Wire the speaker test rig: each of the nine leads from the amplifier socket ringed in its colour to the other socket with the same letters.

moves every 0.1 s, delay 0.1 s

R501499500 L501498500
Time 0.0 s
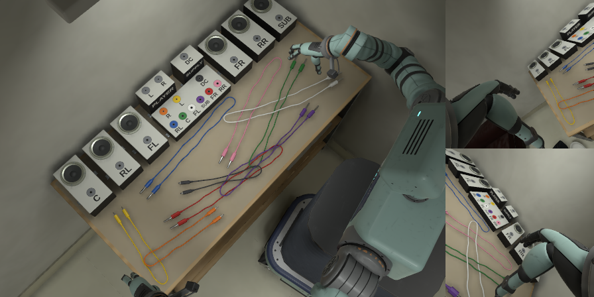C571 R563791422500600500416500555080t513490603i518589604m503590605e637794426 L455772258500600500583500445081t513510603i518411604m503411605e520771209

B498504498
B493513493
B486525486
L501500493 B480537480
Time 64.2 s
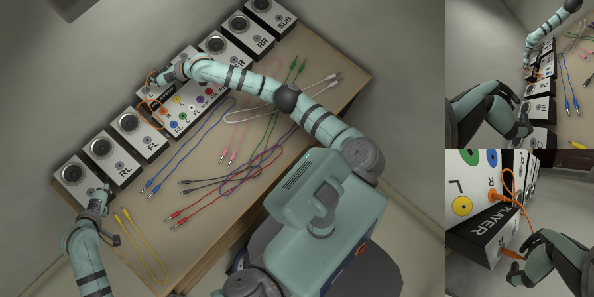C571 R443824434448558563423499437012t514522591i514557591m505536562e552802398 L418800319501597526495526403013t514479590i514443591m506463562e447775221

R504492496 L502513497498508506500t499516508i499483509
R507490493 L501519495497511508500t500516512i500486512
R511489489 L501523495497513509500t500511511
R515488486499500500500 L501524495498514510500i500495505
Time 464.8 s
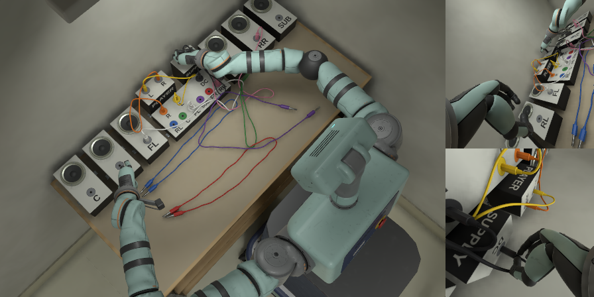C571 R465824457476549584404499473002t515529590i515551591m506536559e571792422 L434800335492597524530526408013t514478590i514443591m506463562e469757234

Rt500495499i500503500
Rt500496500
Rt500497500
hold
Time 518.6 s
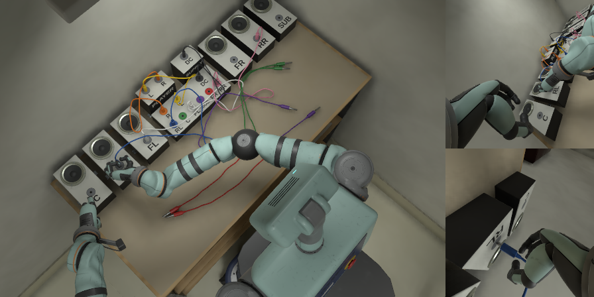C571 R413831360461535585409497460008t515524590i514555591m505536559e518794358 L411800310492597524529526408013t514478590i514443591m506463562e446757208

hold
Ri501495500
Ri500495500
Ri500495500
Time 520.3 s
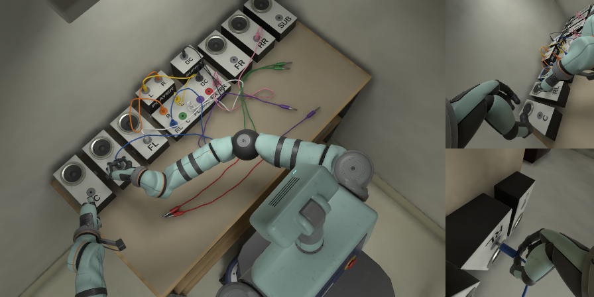C571 R413831359461535585409496460000t515532590i517545592m505537557e518794357 L411800309492597524529526408013t514478590i514443591m506463562e446757209

R502501500t503519487i503481485
R501504501t503521485i504479483m500501498
R501506501
R501508500t504521485m500501499
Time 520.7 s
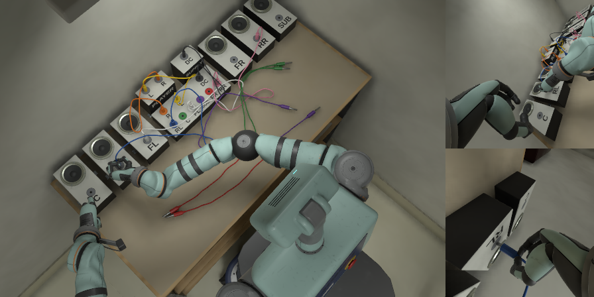C571 R413831360461535585409496460000t514532590i516544591m505537554e518794357 L411800309492597525529526408013t514478590i514443591m506463562e446757209

R501511500499500499500
R501513501
R502510501
R503508501
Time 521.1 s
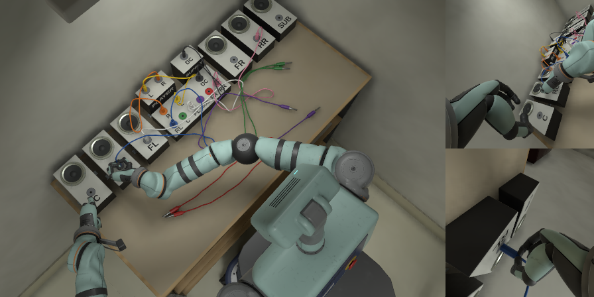C571 R413834359461536585409497460000t514532590i516545591m505538553e518796355 L411800309492597524529526408013t514478590i514443591m506463562e446757209

hold
hold
hold
R502506501t504518487i504482486
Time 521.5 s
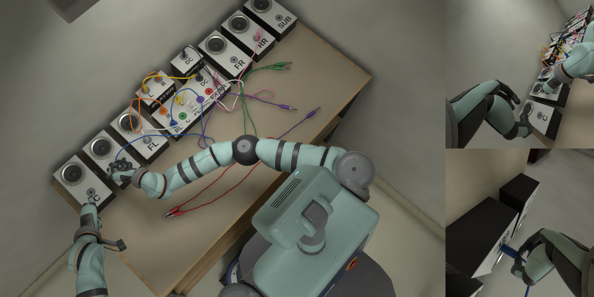C571 R413834359461535585409496460000t514533590i516545591m505538553e518796355 L411800309492597525529526408013t514478590i514443591m506463562e446757209

R502503501500500500500t502507495i502494494m500500502
R502500500t501494500i499508500m500500505
R502499500t500489501i498512500m500499508
R502499499t499488502i496513501e499497498
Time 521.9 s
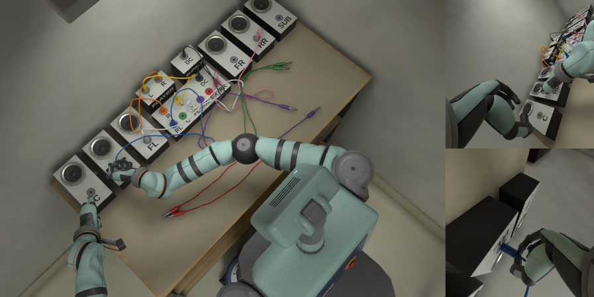C571 R413834360461535585409496460000t515531589i517548590m505537556e518796355 L411800310492597524529526408013t514478590i514443591m506463562e446757209

R502497499500500501500m500500504
Rt500497500i499502500m500500502
Ri500499500
Rt500501500
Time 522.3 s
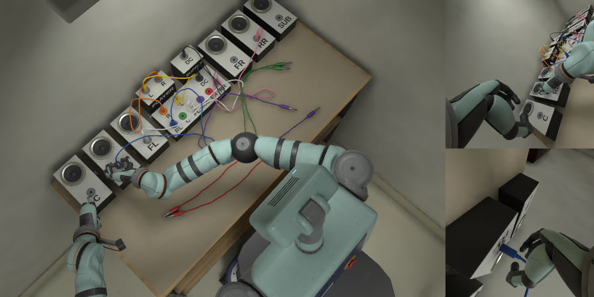C571 R413834359461535585409496460014t514521591i514558591m505537562e518795356 L411800309492597525529526408013t514478590i514443591m506463562e446757208

hold
hold
R502497500
R503494499
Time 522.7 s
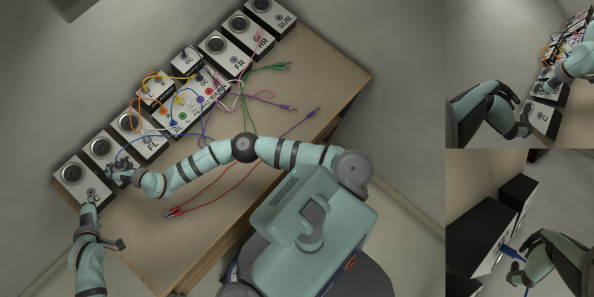C571 R413834359461535585409496460012t514522591i514557591m505537562e518795356 L411800310492597524529526408013t514478590i514443591m506463562e446757208

R504491496
R507489491
R510487486
R515488489498500499500
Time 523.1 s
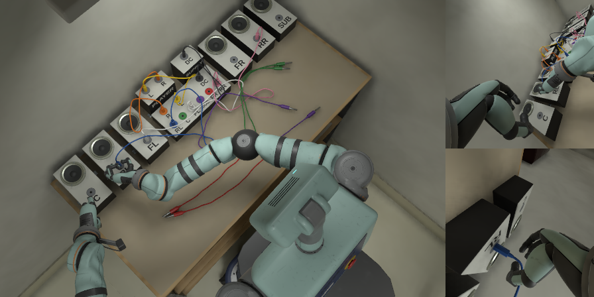C571 R415830356461535585409496460012t514522591i514557591m505537562e518794357 L411800310492597525529526408013t514478590i514443591m506463562e446757208

R523489497494501497500
R533490509490502495500e516493535
R541491520487502494500e524492545
R546492526485502493500e531493547
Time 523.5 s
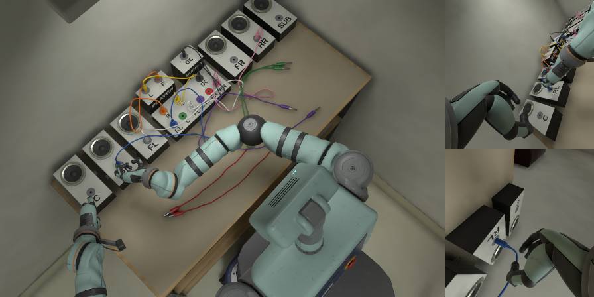C571 R426826357464547581408496461012t514522591i514557591m505537562e522792368 L411800309492597525529526408013t514478590i514443591m506463562e446757209

R547493528484502493500e535493544
R546492529483503493500e537491540
R546494529483503493500e540491537
R546496530483503493500
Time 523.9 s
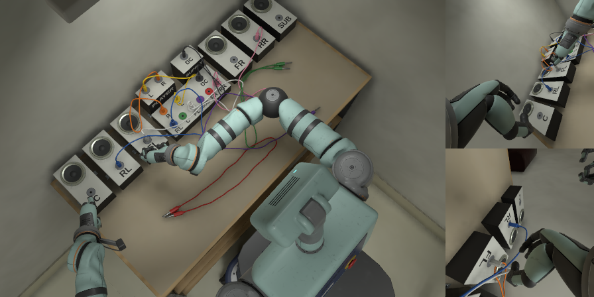C571 R446824369472568568407497465012t514522591i514557591m505537562e538788388 L411800310492597525529526408013t514478590i514443591m506463562e446757208

R546499531483503493500
R546501531483502493500
R546503531483502493500
R546503531482503494500
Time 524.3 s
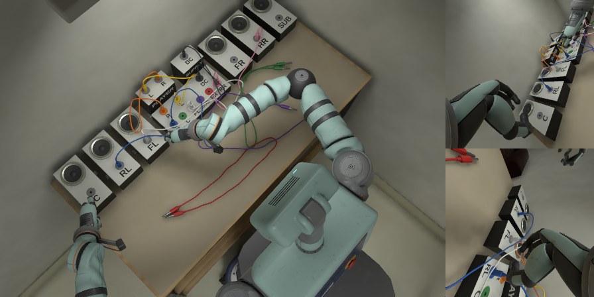C571 R466825381481585549405498468012t514522591i514557591m505537562e558785402 L411800310492597525529526408013t514478590i514443591m506463562e446757208

R546503531482503494500
R545504531483503494500
R545505530483503494500
R543506529483502494500
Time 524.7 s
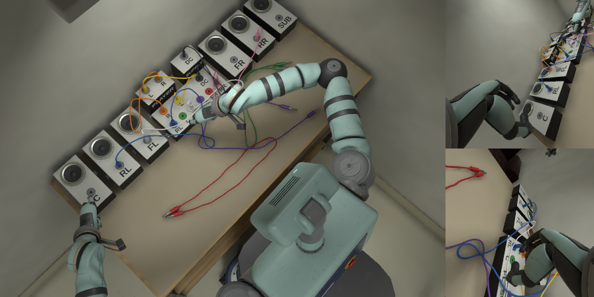C571 R486827394491596527404498472012t514522591i514557591m505537562e580781408 L411800310492597525529526408013t514478590i514443591m506463562e446757208

R541507528484502495500
R539508527485503496500
R538509525485503496500
R537509524486502496500
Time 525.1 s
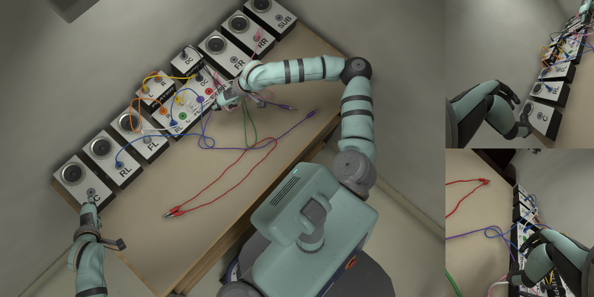C571 R503831405498600503403499476012t514522591i514557591m505537562e597779407 L411800310492597525529526408013t514478590i514443591m506463562e446757208

R534509523487502496500
R528507518489501497500
R520505512493501498500
R512502507496501498500
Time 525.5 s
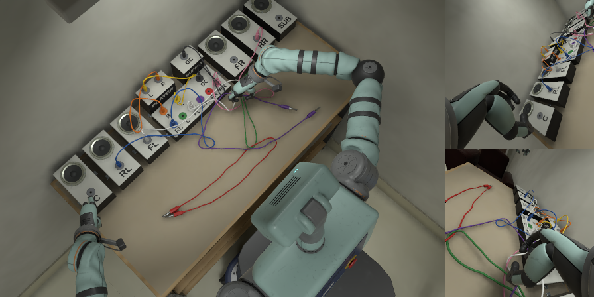C571 R517835414502599485402499478012t514522591i514557591m505537562e606780406 L411800310492597524529526408013t514478590i514443591m506463562e446757208

R505500502
hold
hold
hold
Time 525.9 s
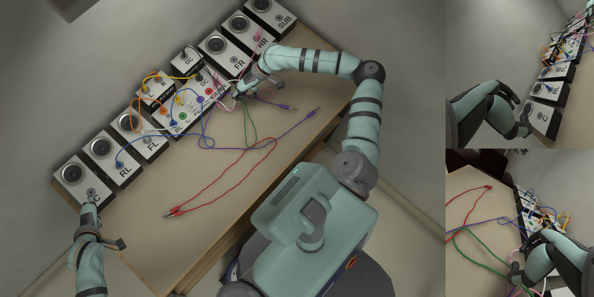C571 R519836415504598483402500479012t514522591i514557591m505537562e607780406 L411800310492597524529526408013t514478590i514443591m506463562e446757208

hold
hold
R500498499
hold
R500499499
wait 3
Rt500498503i500503505m500500504
Rt500490511i500513512m499504520
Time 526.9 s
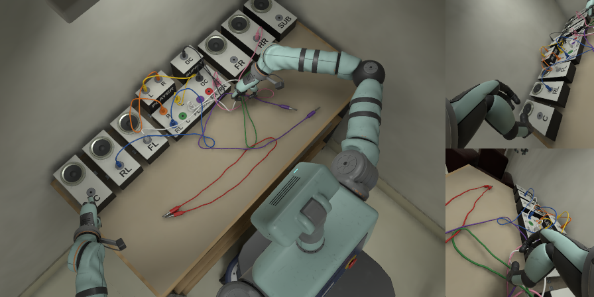C571 R518836415504598483402500479012t514522591i514557591m505537562e607780406 L411800310492597524529526408013t514478590i514443591m506463562e446757208

Rt501477513i501525513m498524537
Rt500472510i503525508m498546538
Rt499477503i504519501m499545524
Rm500534508
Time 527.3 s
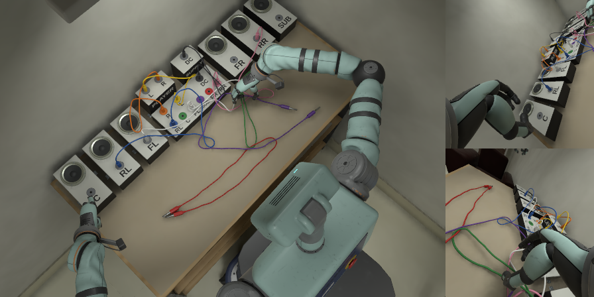C571 R518836415504598483402500479052t515503604i515580605m503555598e607780406 L411800310492597524529526408013t514478590i514443591m506463562e446757208

Rm500516500
hold
Rt499499500
hold
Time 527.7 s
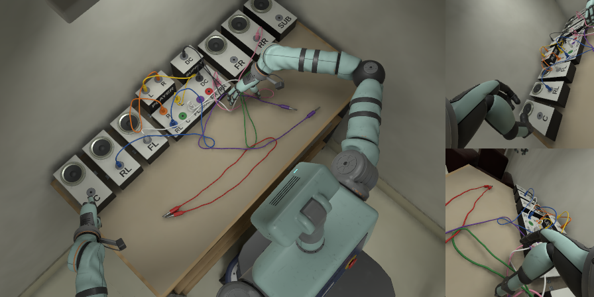C571 R518836415504598483402500479080t513490603i518589604m503589605e607780406 L411800310492597524529526408013t514478590i514443591m506463562e446757208

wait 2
R501500499t500504501i500492501m500495500
R501503499500501500500t500510501i500487501m500489500
R500507498t500511501i500485501m500487500e496501501
R500510498500502500500t500513500i500488500m500488500
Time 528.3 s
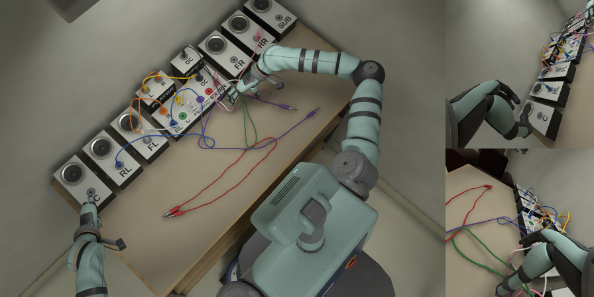C571 R519837415504598483402500479077t513493604i518582605m503585605e607781406 L411800310492597524529526408013t514478590i514443591m506463562e446757208

R500511498t500512500i500488500m500488500
R501512497500502500500t500512500i500489500m500488500
R501511498t500512500i500495500m500488500
R500509499500501500500t500504500i500495500m500495500
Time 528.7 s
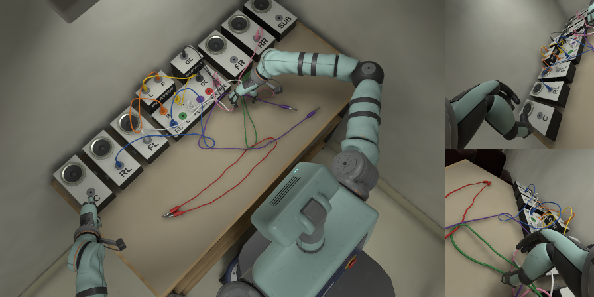C571 R518842414503598483402500482047t513508605i518567605m503569605e607782406 L411800310492597524529526408013t514478590i514443591m506463562e446757208

R500508499t500503500m500496500
R501507499t500503500
R501505499t500502500m500499500
R501502499t500508499i500495499m500497499
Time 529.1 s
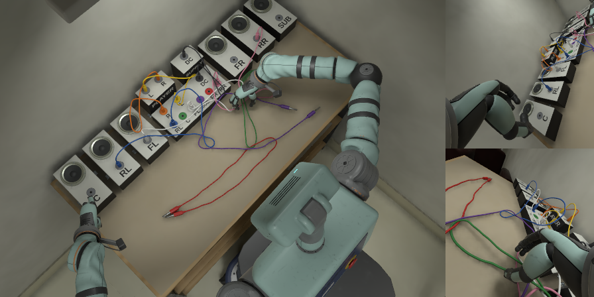C571 R518847414503598483402500483036t513514605i518562605m503563605e606784406 L411800310492597524529526408013t514478590i514443591m506463562e446757208

R501500500t500501500i500499500m500499500
Rt500507499i500496499m500497500
Rt500499500i500502500m500501500
Rm500501500
hold
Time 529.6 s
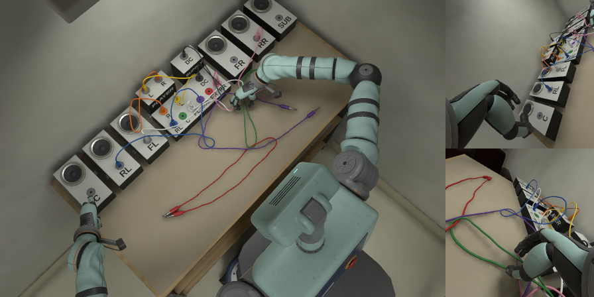C571 R518848414503598483401500483027t513520604i518559605m503561605e606785406 L411800310492597524529526408013t514478590i514443591m506463562e446757208

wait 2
Rt500504500i500496500m500496500
hold
Rm500496500
Rt500504500i500496500m500496500
Ri500496500m500496500
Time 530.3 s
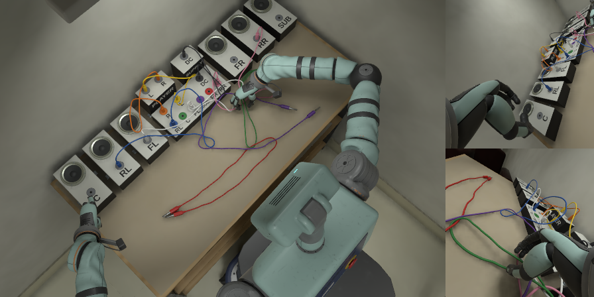C571 R518848414503598483401500483024t513521604i518557605m503558605e606785406 L411800310492597524529526408013t514478590i514443591m506463562e446757208

Rt500503500m500496500
Rt500503500i500496500m500496500
Rt500503500i500496500m500496500
Rt500503500i500496500m500496500
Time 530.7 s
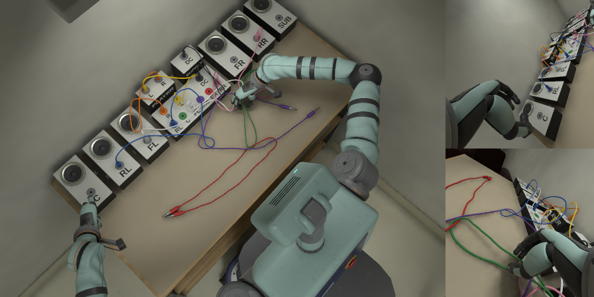C571 R518848414503598483401500483016t513525604i518553605m503553605e606785406 L411800310492597524529526408013t514478590i514443591m506463562e446757208

Rt500504500i500496500m500496500
Ri500496500m500496500
Rt500504500i500496500m500495500
Rt500504500i500496500m500495500
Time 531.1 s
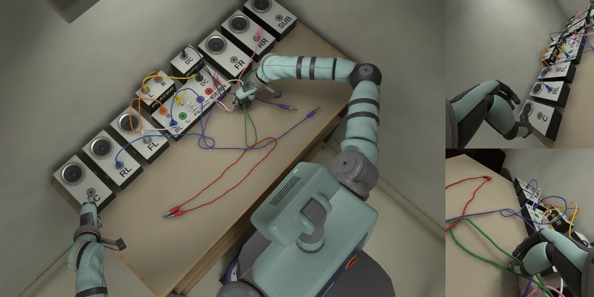C571 R518848414503598483401500483007t513528604i518549605m503549605e606785406 L411800310492597524529526408013t514478590i514443591m506463562e446757208

Ri500495500m500495500
Rt499504500i500495500m500495500
Rt499505500i500495500m500495500
Rt500506500i500494499m500494500
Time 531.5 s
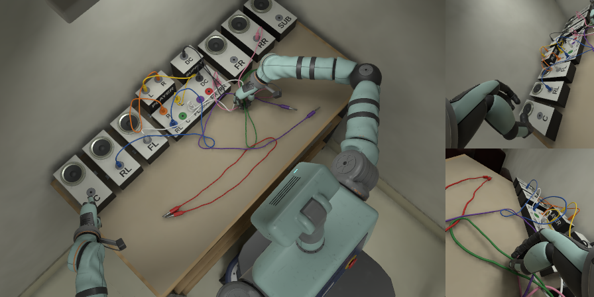C571 R518848414503598483401500483001t513530605i518544606m503544606e606785406 L411800310492597524529526408013t514478590i514443591m506463562e446757208

Rt500508499
Rt500511497i499494498m501495498
Rt501518494i499490496m501493496
Rt502523491i498487494m501491495
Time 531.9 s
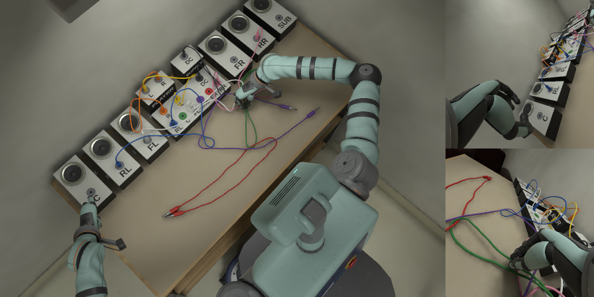C571 R518848414503598483401500483000t513530606i518542605m503542607e606785406 L411800310492597524529526408013t514478590i514443591m506463562e446757208

hold
hold
hold
hold
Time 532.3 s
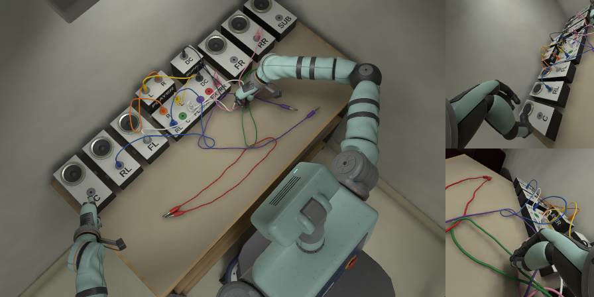C571 R518848414503598483401500483000t511534605i518536603m501541606e606785406 L411800310492597524529526408013t514478590i514443591m506463562e446757208

hold
Rt504515494i499496498m502495497
Rt503502498i500507501m502503498
Rt502490499i501516502m502514499
Rt502487500i499519502m501515499
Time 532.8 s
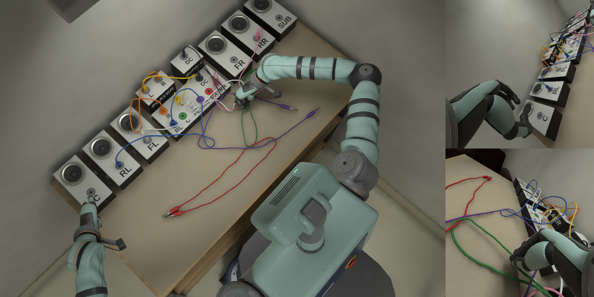C571 R518848414503598483401500483000t511535604i519538604m502542606e606785406 L411800310492597524529526408013t514478590i514443591m506463562e446757208

Rt501484501i499516501m501514500
Rt500492501i498512500m501509499
Rt500497500i498508499m501506499
Rm501503499
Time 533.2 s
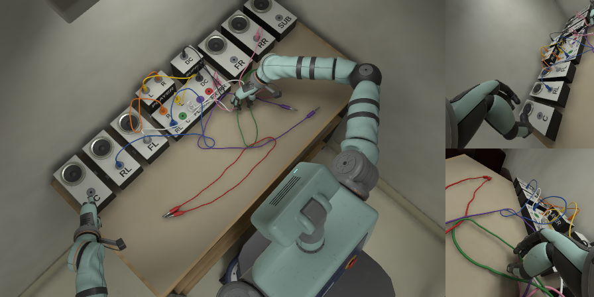C571 R518848414503598483401500483023t513521605i518557605m503558605e606785406 L411800310492597524529526408013t514478590i514443591m506463562e446757208

Rt500501500m501501500
Ri499501500m501499500
Ri500499501m501498501
Ri500498501m500497501
R500500499i500498501m500496501
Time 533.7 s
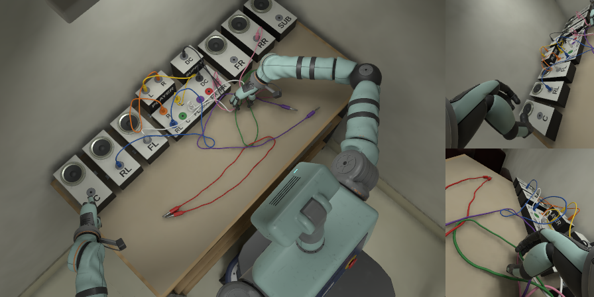C571 R518848414503598483401500483026t513522605i517561605m504561605e606785406 L411800310492597524529526408013t514478590i514443591m506463562e446757208

R500502498i500498500m500496500
R500503498501501501500m500496500
R500503498i500499500
Rm500497500
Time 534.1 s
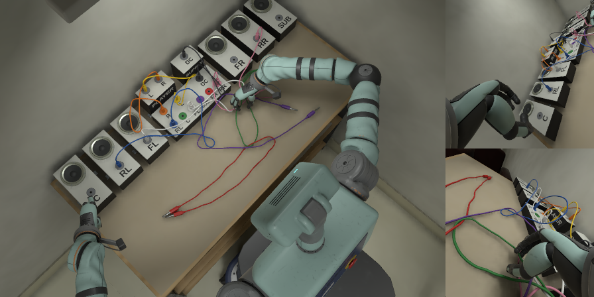C571 R518849414503599483401500483023t513522605i518557605m504558605e606785406 L411800310492597524529526408013t514478590i514443591m506463562e446757208

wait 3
Rm500499499
hold
Ri500502500
hold
Rt500502500i500500501m500498500
Rt500506500i500497501m500495500
Ri500496500
Rt500505500i500494500m500494500
